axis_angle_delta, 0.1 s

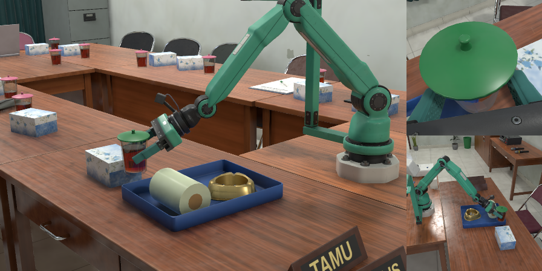R 568 -325 879, 75 -43 -50, -41 -90 16, 69. Camera 1326 874 1325, -61 -74 -28, -77 64 -3

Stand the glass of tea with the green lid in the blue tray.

position: -5.4 3.7 0.2; rotation: 0.00 0.12 0.99 0.3; gripper: 5.9
